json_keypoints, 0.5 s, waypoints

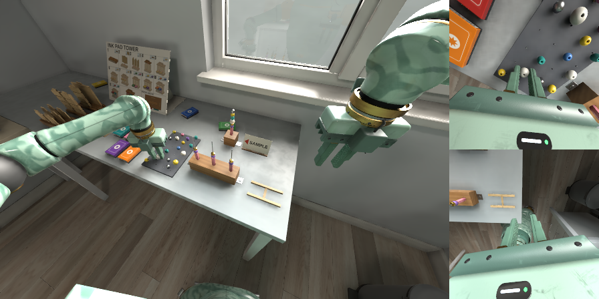R 440 -188 212, 0 1 -100, 0 -100 -1, 26. L 537 321 25, 1 -1 -100, 17 -99 1, 19. Base. Camera 205 11 475, 66 9 -74, 14 -99 0
{"right": {"points": [439.9, -188.3, 332.1, 439.5, -164.4, 212.3, 439.5, -210.9, 212.0]}, "left": {"points": [536.1, 322.1, 144.7, 540.5, 302.3, 24.8, 533.9, 340.5, 24.6]}, "base": [0.0, 0.0, 0.000]}

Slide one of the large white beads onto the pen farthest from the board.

{"right": {"points": [440.0, -188.4, 332.1, 439.6, -164.5, 212.2, 439.6, -211.0, 212.0]}, "left": {"points": [532.5, 300.5, 202.2, 536.7, 282.5, 82.4, 530.7, 317.0, 82.1]}, "base": [0.0, 0.0, -0.001]}
